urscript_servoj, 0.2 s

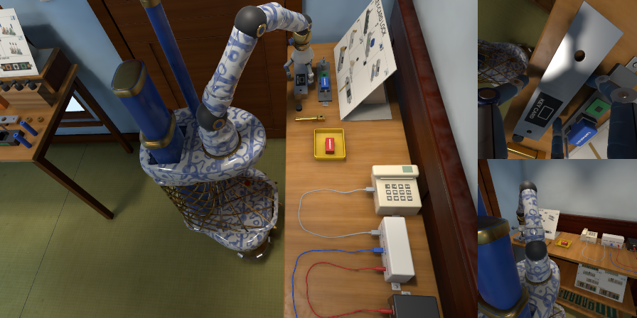R joints -36 33 16 99 -11 49 57, 384 350 35, 1 0 -100, 100 -1 1, 99, tips 0 -58 146, 50 28 147, -50 28 147. Torso joints 466. Base. Camera 362 -739 1097, -18 52 -84, 98 8 -16
servoj([-0.6202, 0.5717, 0.2732, 1.7347, -0.2002, 0.8591, 0.9915])
rq_move(78)
set_thumb([0.000, -0.058, 0.146])
set_index([0.050, 0.028, 0.147])
set_middle([-0.050, 0.028, 0.147])
set_torso([0.466])
set_base([0.000, 0.000, 0.0000])

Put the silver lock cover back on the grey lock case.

servoj([-0.6227, 0.5797, 0.2702, 1.7400, -0.2037, 0.8439, 0.9943])
rq_move(77)
set_thumb([0.000, -0.058, 0.147])
set_index([0.050, 0.029, 0.147])
set_middle([-0.050, 0.029, 0.147])
